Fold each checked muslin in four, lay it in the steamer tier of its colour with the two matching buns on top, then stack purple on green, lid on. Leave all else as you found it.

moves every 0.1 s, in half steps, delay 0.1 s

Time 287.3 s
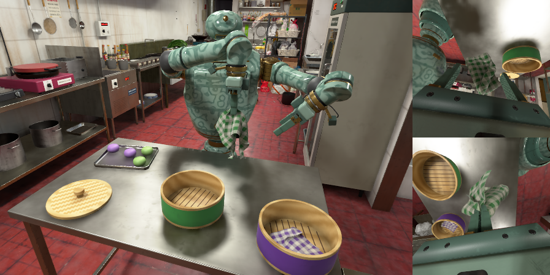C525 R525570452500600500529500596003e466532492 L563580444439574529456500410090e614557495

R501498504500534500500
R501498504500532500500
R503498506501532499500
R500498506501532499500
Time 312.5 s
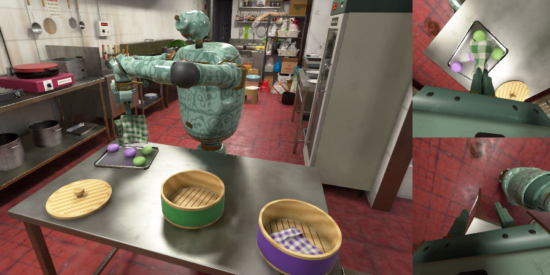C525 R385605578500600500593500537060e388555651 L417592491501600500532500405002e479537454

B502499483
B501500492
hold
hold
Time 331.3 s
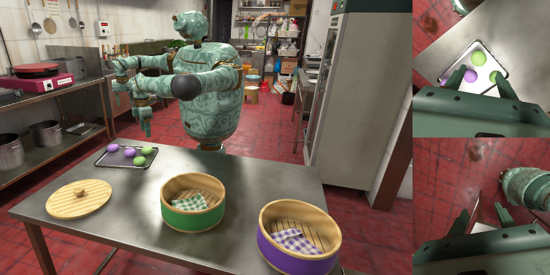C525 R385605582500600500594500534060e390555655 L432614498500600500548500412067e482549448

L491568508
L496556504
L499544501e501538504
L500540500
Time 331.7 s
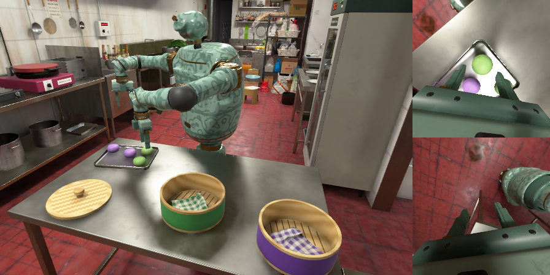C525 R385605582500600500594500534060e390555655 L431628499500600500548500412067e481559449

L501536501
L501532501
L501518501
hold
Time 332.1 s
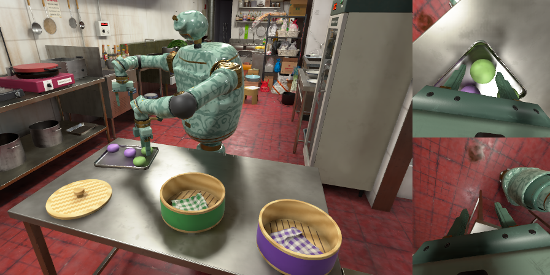C525 R385605582500600500594500534060e390555655 L431635499500600500548500412067e481563450

hold
L500500500499500501477
hold
L500498500500500500500
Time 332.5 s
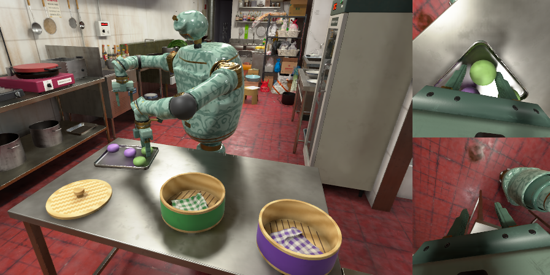C525 R385605582500600500594500534060e390555655 L430636499500600500548500412051e481563450

hold
hold
hold
L501500501
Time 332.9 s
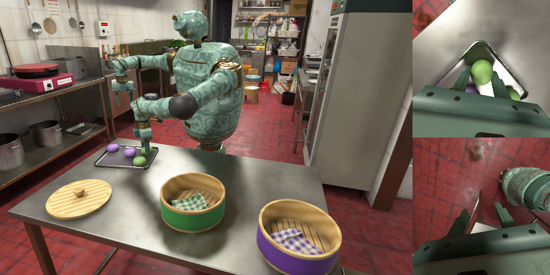C525 R385605582500600500594500534060e390555655 L430636499500600500548500412045e481563450

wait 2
L501476499
L504452496
L515436475
L532436452500504500500
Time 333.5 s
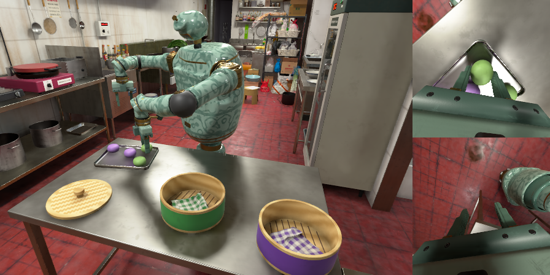C525 R385605582500600500594500534060e390555655 L431629498500600500548500412045e483558448

L546450429500506500500
L555470415501506499500
L558478409501506499500
L558480409500508500500
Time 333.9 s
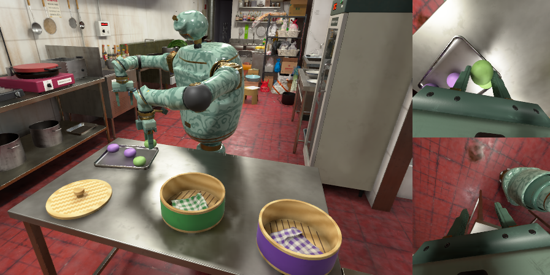C525 R385605582500600500594500534060e390555655 L441620482499600500545501411045e502552439

L560480411500508500500
L561478410499506499500
L558480409499506499500
L558480409501508499500
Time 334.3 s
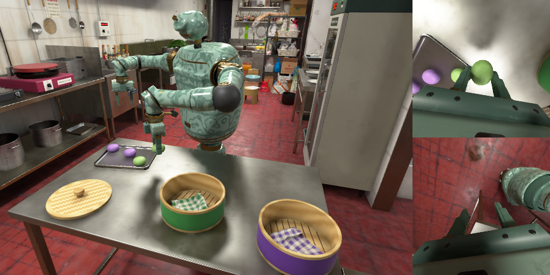C525 R385605582500600500594500534060e390555655 L454615463499600500540500408045e523551435

L558480409500508500500
L557480411499506499500
L558484409499506499500
L557488411499506499500
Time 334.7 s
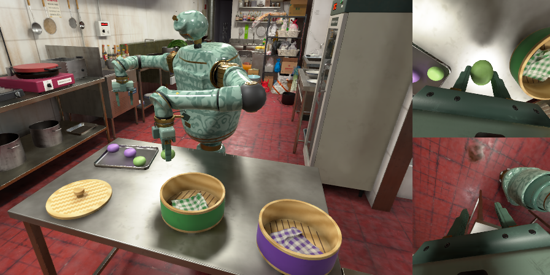C525 R385605582500600500594500534060e390555655 L467611443499600501535501406045e541550437

L558490409500506500500
L558492409500508500500
L560492408499508499500
L560490408499506499500
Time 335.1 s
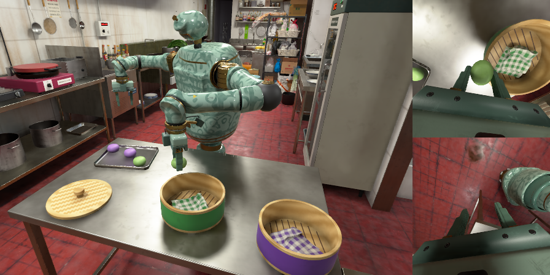C525 R385605582500600500594500534060e390555655 L480609423500600501529501404045e551550440

L558490409499506501500
L555492412499508501500
L545492430
L532494449499504499500
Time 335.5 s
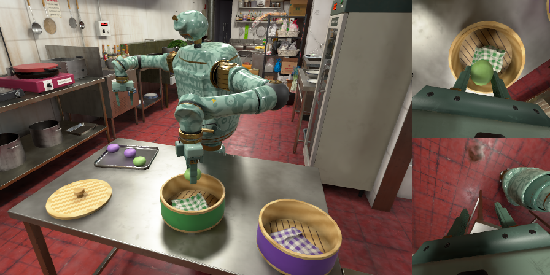C525 R385605582500600500594500534060e390555655 L492607404499600501525501403045e555550441

L517496474
hold
hold
hold
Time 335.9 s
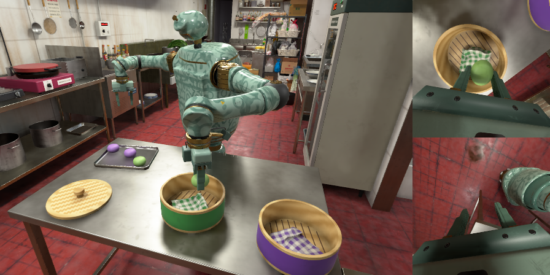C525 R385605582500600500594500534060e390555655 L495607399500600501523501403045e554550441

L500500500
L500502500
L499516499
L499534499
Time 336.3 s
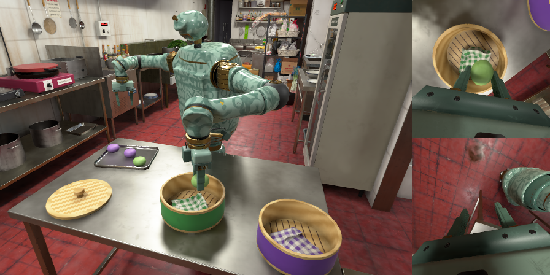C525 R385605582500600500594500534060e390555655 L495608399500600501523501403045e554551441

L497554497
L497566497497500500500
L499560499
L501548499
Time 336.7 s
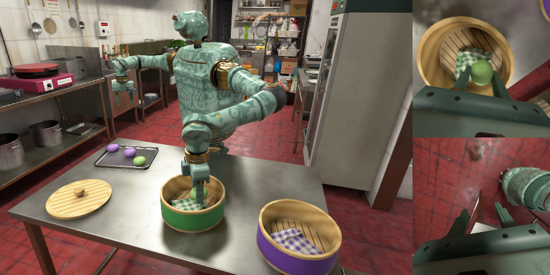C525 R385605582500600500594500534060e390555655 L494620399500600500523500403045e553553440

L501538499
L500536500
L500534500
L501530501500500500523
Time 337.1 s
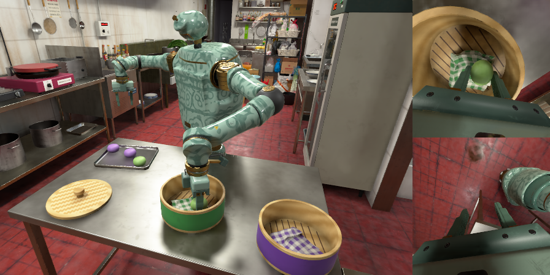C525 R385605582500600500594500534060e390555655 L494630398500600500523500403045e551555440

L501516501
L504504502
hold
hold
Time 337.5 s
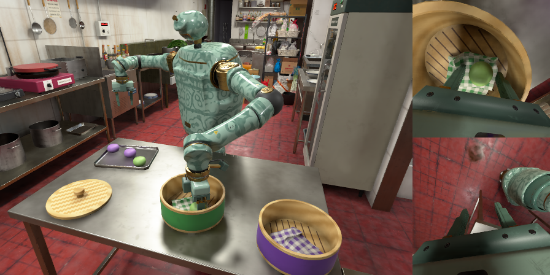C525 R385605582500600500594500534060e390555655 L495632398500600500523500403068e550556440

hold
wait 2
L500476500
L499450501
L492426510
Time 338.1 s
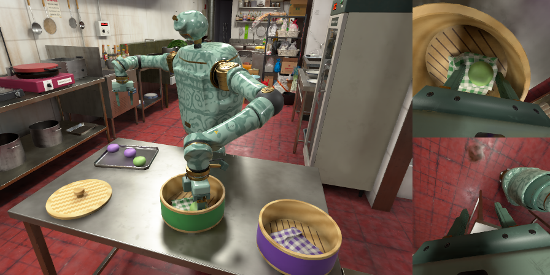C525 R385605582500600500594500534060e390555655 L495629398500600500523500403068e552555440

L482414522
L462430545500502500500e497480497
L443456565500504500500
L432476577501504499500
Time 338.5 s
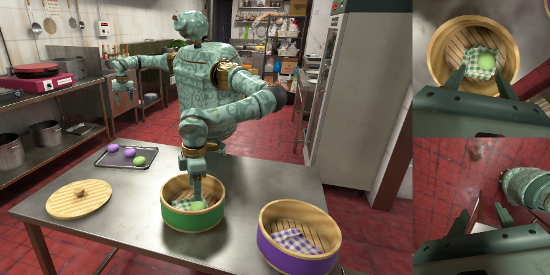C525 R385605582500600500594500534060e390555655 L489614405500600499522499403068e552551440

L432490580501504499500
L429494583
L429494583501504501500
L429494583
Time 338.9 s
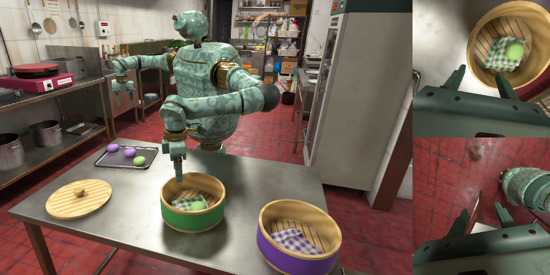C525 R385605582500600500594500534060e390555655 L473611423500600499520499402068e543551437

L432494580501502499500
L432494580501504499500
L431494582501504501500e430490494
L431494582501504501500
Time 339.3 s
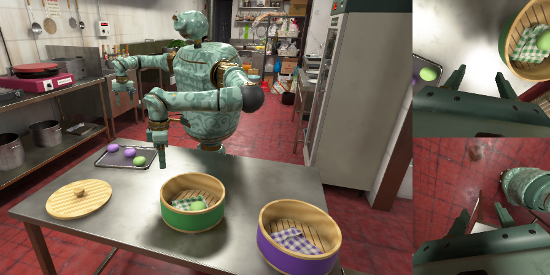C525 R385605582500600500594500534060e390555655 L458610440501600500517500402068e528550435

L431492582
L431494582500504500500
L431494582
L431494579501502501500
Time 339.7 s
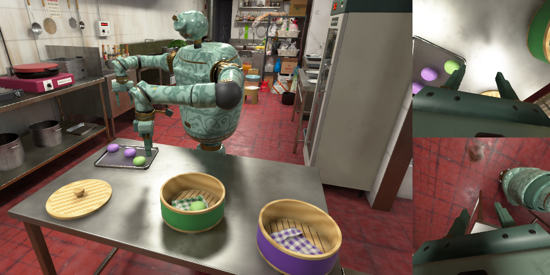C525 R385605582500600500594500534060e390555655 L443609458501600499515499401068e509548437

L434494576501504501500
L447494564
L462496545
L480498523
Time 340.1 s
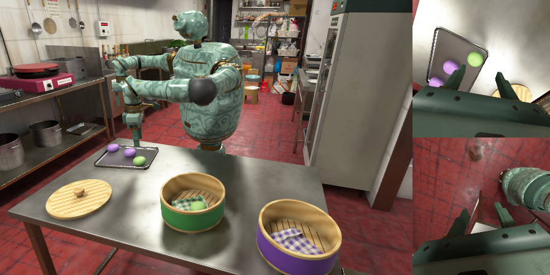C525 R385605582500600500594500534060e390555655 L431608472500600500513500401068e496547441

hold
hold
hold
L501522501
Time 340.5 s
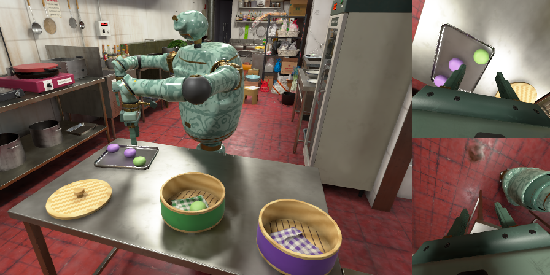C525 R385605582500600500594500534060e390555655 L428608475500600500513500401068e492547442

L500546503
L500568503
L498578504
L500570503
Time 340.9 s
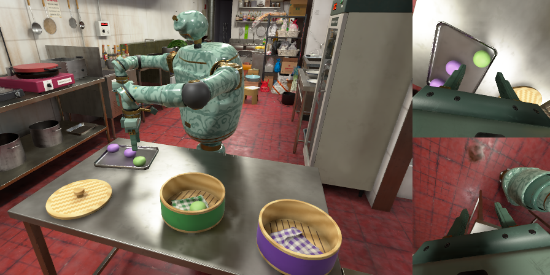C525 R385605582500600500594500534060e390555655 L428619475500600500513500401068e491555443

L500554500
L500542500
L501536504
L499520514
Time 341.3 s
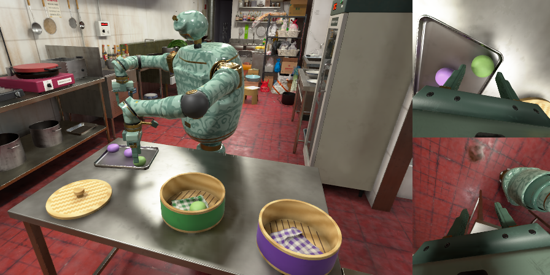C525 R385605582500600500594500534060e390555655 L427631475500600500513500401068e491561444

L499506525
L497500532
L497502530
L498510518
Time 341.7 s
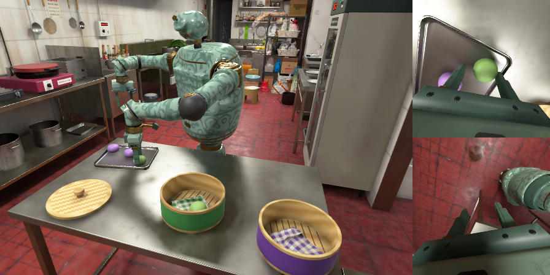C525 R385605582500600500594500534060e390555655 L427633481500600500513500401068e488562446

L501518507
hold
hold
L500498500
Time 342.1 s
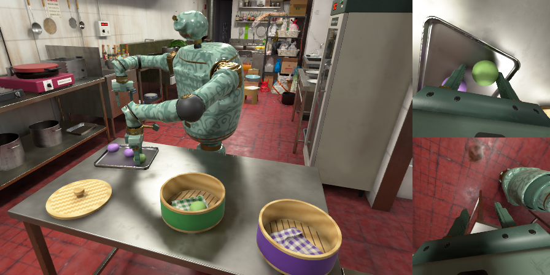C525 R385605582500600500594500534060e390555655 L427635482500600500513500401068e487564446

L500500500499500501477
hold
hold
hold
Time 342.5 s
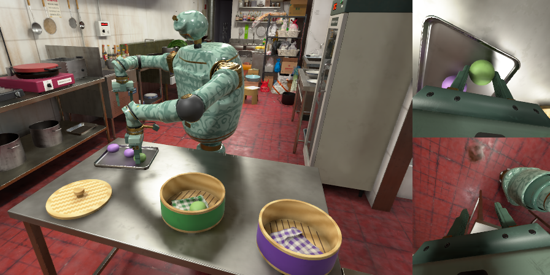C525 R385605582500600500594500534060e390555655 L427635482499600500513500401048e487564446

L501500499500502500496
hold
hold
hold
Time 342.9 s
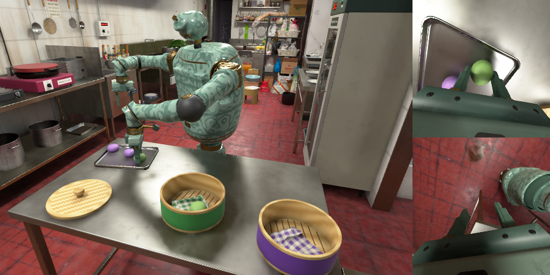C525 R385605582500600500594500534060e390555655 L427635482499600500512500401044e487564446

L500476500
L500460500
L501472501
hold
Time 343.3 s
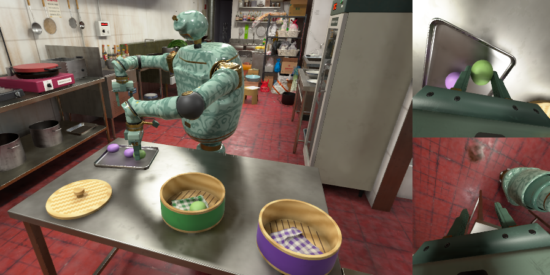C525 R385605582500600500594500534060e390555655 L427630482499600500512500401044e487561445

hold
L501478499
L508458490
L527456465
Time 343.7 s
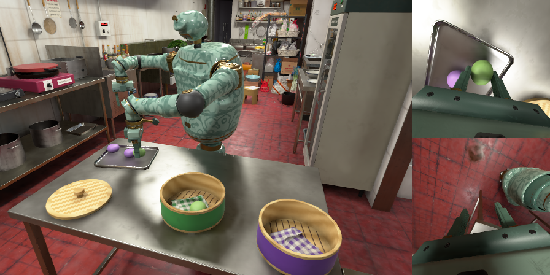C525 R385605582500600500594500534060e390555655 L427626481499600500512500401044e488558444

L546466437500502500500
L556474422
L559480417501502499500
L559480417501502499500
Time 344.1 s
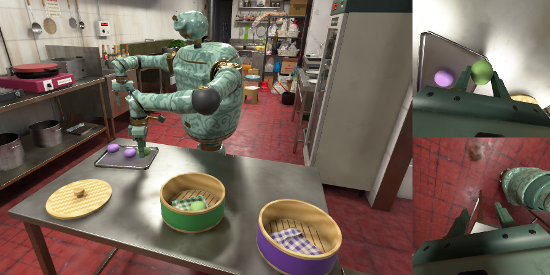C525 R385605582500600500594500534060e390555655 L438620466499600500511500401044e505554438

L559480417
L561480415499502499500
L558482418
L559482417500502500500
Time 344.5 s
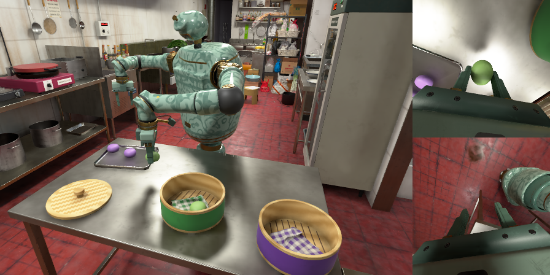C525 R385605582500600500594500534060e390555655 L451616447499600500509500400044e523553435

L559482417500502500500
L558482418500502500500
L559480417499502499500
L558480418499502499500
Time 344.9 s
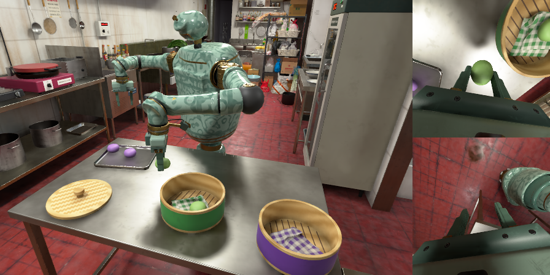C525 R385605582500600500594500534060e390555655 L464612429499600500508500400044e537552436

L559480417
L559482419500502500500
L556482422
L546486437499502499500
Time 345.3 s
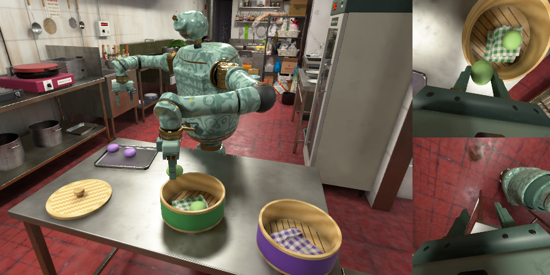C525 R385605582500600500594500534060e390555655 L477608411500600501506501400044e545551438

L532490455
L517494477
hold
hold
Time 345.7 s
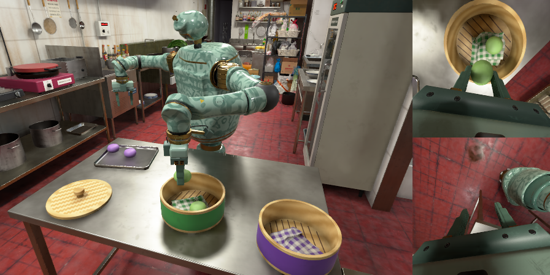C525 R385605582500600500594500534060e390555655 L482607405500600500506500400044e546551438

hold
L501516499
L503534497
L503556497
L504568496
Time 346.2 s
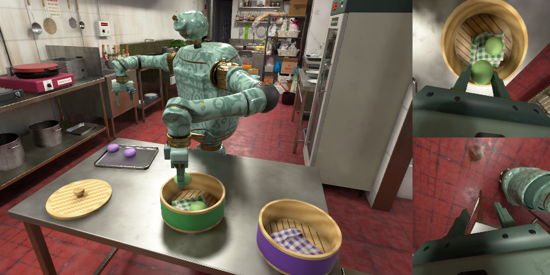C525 R385605582500600500594500534060e390555655 L482612404500600500506500400044e546553438

L504562496
L503546497
L500538500
L500536500
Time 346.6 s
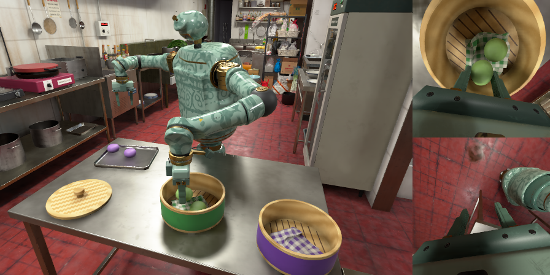C525 R385605582500600500594500534060e390555655 L483625404500600500506500400044e544556438

L500534500e494502500
L501530501499500501523
L503516500
hold
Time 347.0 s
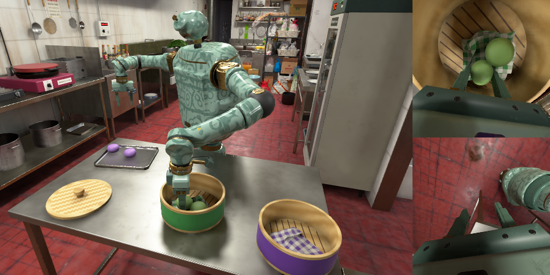C525 R385605582500600500594500534060e390555655 L483632404500600500506500400067e543557438

hold
L501498501
hold
hold
L500476500
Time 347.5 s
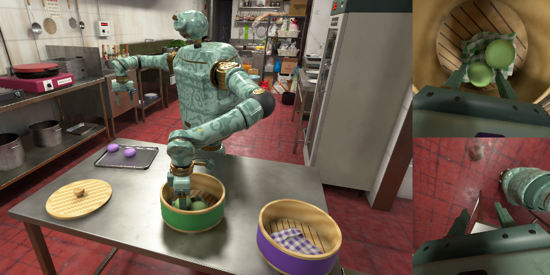C525 R385605582500600500594500534060e390555655 L483632404500600500506500400067e544557438

L500450503
L494424511
L482412522
L464432546501500499500
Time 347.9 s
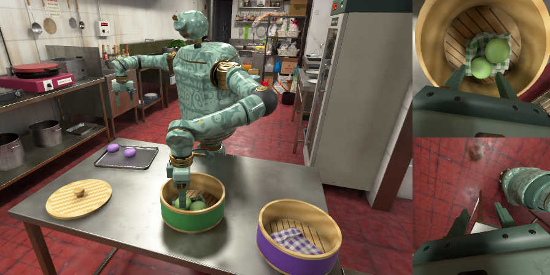C525 R385605582500600500594500534060e390555655 L482620405500600499506499400067e546553438

L444458569
L437480582
L435490586
L435494586e448492490
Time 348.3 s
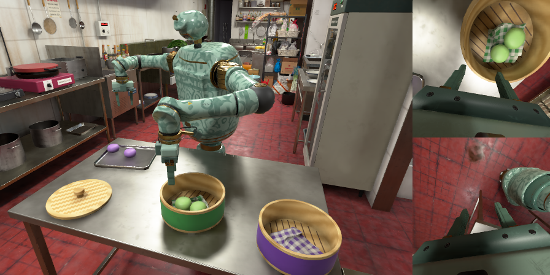C525 R385605582500600500594500534060e390555655 L470612420500600499506499400067e539552437

L433494587
L432494586
L434494585
L435494586
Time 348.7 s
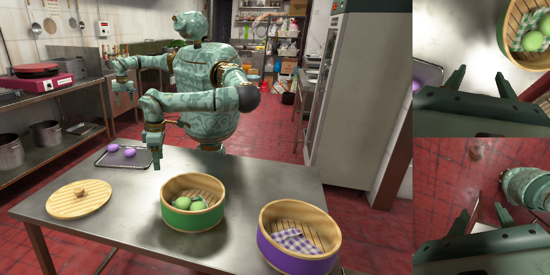C525 R385605582500600500594500534060e390555655 L455611439500600500506500400067e525551435

L433494587
L432494586
L435494583
L436496585
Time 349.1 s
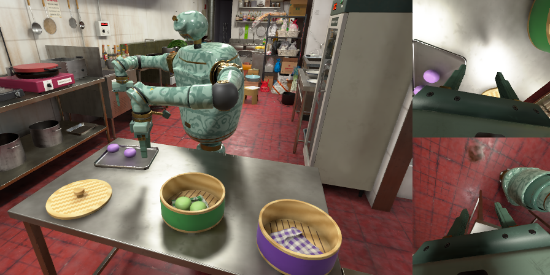C525 R385605582500600500594500534060e390555655 L440609458500600500506500400067e507549437

L436494585
L432494586
L432494586
L435494583
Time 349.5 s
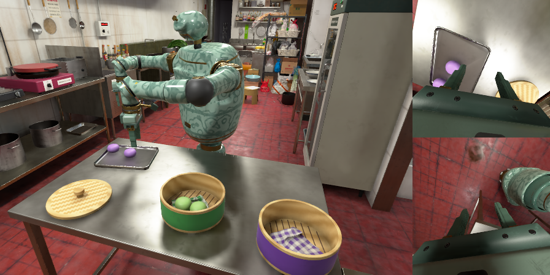C525 R385605582500600500594500534060e390555655 L425609476500600500506500400067e487547445

L438494580
L449496568
L464496549
L482496525
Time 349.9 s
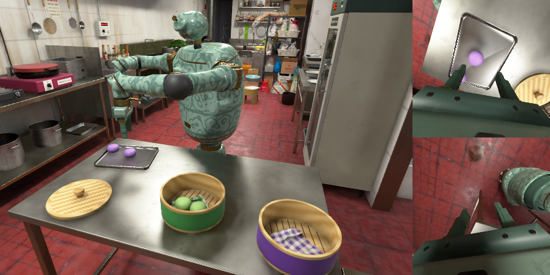C525 R385605582500600500594500534060e390555655 L413608492500600500506500400067e473546454

L494498505
L500500500500500500500
L501500499
hold
